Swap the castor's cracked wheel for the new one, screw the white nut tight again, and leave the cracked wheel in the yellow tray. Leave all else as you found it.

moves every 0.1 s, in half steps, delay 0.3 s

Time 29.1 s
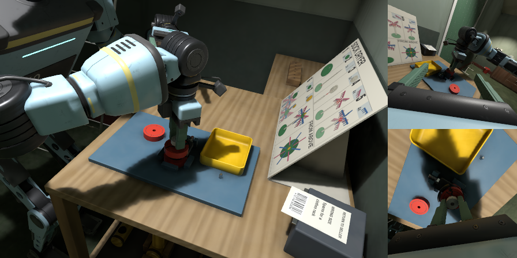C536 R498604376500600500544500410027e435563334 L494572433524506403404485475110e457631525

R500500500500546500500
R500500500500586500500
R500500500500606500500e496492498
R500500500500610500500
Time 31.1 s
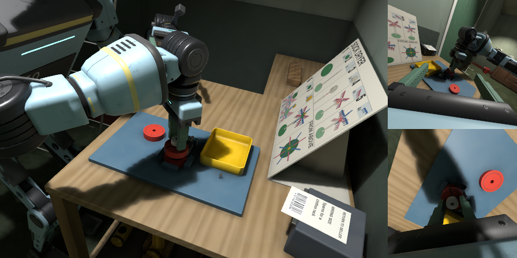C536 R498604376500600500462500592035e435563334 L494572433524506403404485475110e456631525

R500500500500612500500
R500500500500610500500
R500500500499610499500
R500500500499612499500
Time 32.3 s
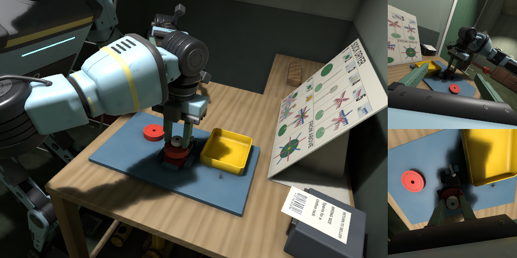C536 R498604376500600500589500454035e435563334 L494572433524506403404485475110e456631525

hold
hold
hold
hold
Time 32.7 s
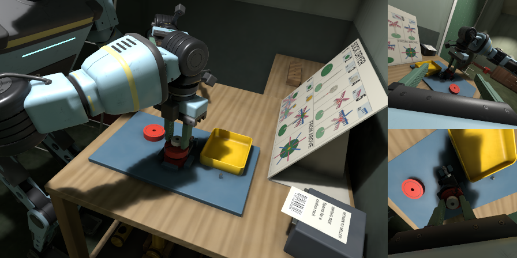C536 R498604376500600500583500444034e435562334 L494572433524506403404485475110e457631525

hold
R500500500500456500500
R500500500500412500500
R500500500500394500500
R500500500500394500500
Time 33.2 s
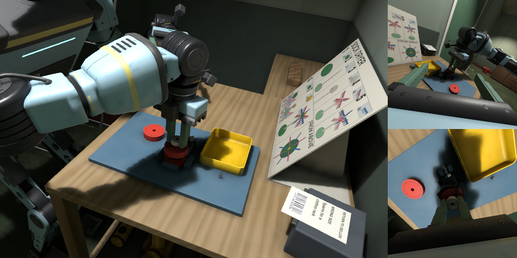C536 R498604376500600500583500444026e435562334 L494572433524506403404485475110e457631525

R500500500500394500500
R500500500500392500500
R500500500499392501500
R500500500499394501500
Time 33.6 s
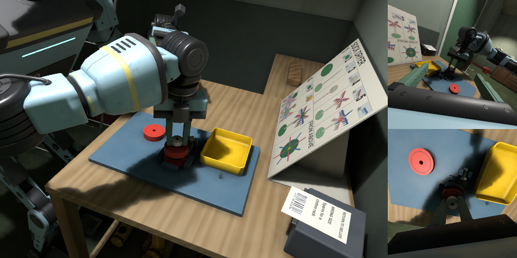C536 R498604376500600500599500511026e435562334 L494572433524506403404485475110e457631525

R500500500500394500500
R499500499501394501500
R500500500499392501500
R499500501499394501500
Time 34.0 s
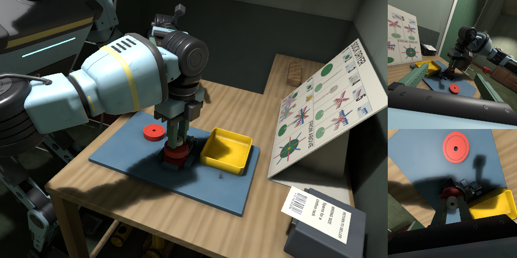C536 R498604376500600500554500584026e435562334 L494572433524506403404485475110e457631525

R500500500499392501500
R499500499501392501500
R499500499501394501500
R500500500500394500500
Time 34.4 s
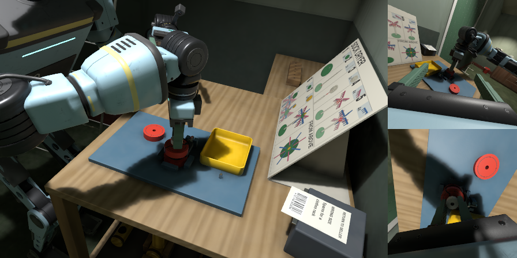C536 R498604376500600500477500597026e435563334 L494572433524506403404485475110e457631525

R500500500499394501500
R500500500499392501500
R500500500499392501500
R500500500500392500500
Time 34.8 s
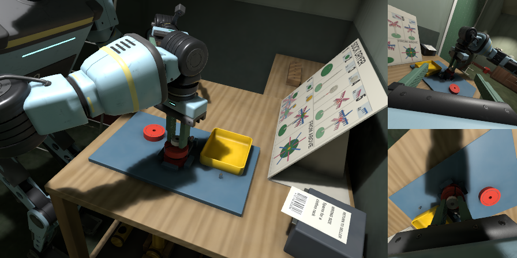C536 R498604376500600500415500553026e435563333 L494572433524506403404485475110e457631525

R500500500500394500500
R500500500499394501500
R500500500499392501500
R500500500499394501500
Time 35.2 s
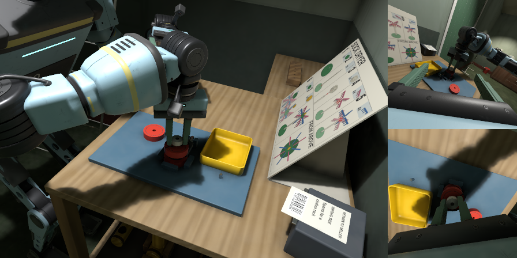C536 R498604376500600500403500476026e435563334 L494572433524506403404485475110e457631525

R499500499499394501500
R499500499499394501500
R500500500501392501500
R500500500501400501500
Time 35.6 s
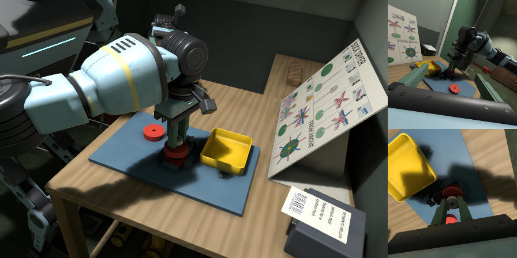C536 R498604376500600500449500414026e435563334 L494572433524506403404485475110e457631525

R500500500500438500500
hold
R500500500500496500500
hold
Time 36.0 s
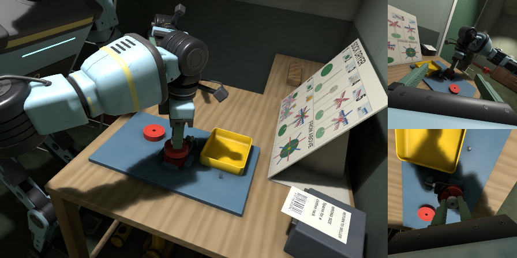C536 R498604376500600500520500402026e435563334 L494572433524506403404485475110e457631525

hold
R500490500
R500484500
R500486500
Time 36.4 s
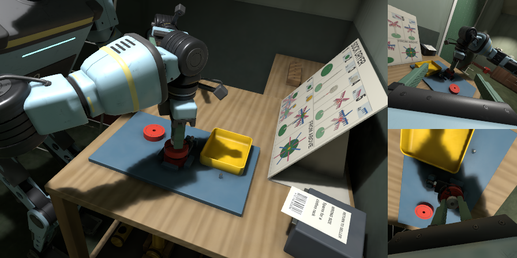C536 R498604376500600500524500403026e435563334 L494572433524506403404485475110e457631525

hold
hold
hold
R493486496500502497500 L502506482508504500500
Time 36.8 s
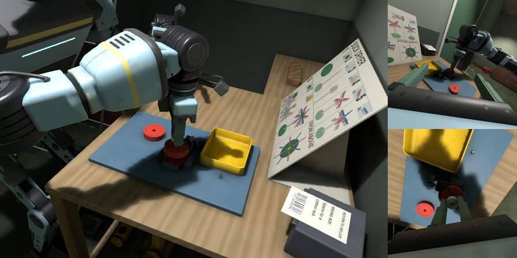C536 R498601376500600500524500403026e435562334 L494572433524506403404485475110e457631525

R482472490500506492500 L502514462517508498494
R462474475502512484500 L503520445526510498500
R443484460502518479500 L504524435530512499496
R432488452503522475500 L504524429531514498500
R432490452503522475500 L504524429533514497497
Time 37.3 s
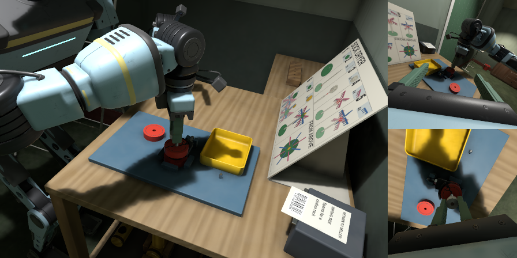C536 R496598375503600500522499402026e433560331 L494573429521512403403487478104e461629524

R430492453503522475500e411502424 L506524431533514497500
R520506512498494507500e522500520 L504508502501500501500
Re561494552
R529502525
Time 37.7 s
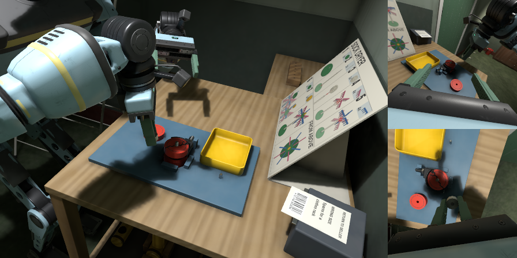C536 R482595366521598500507499400026e418562314 L494577417514529405402492484097e473621516

R503498500500500500500
hold
hold
hold
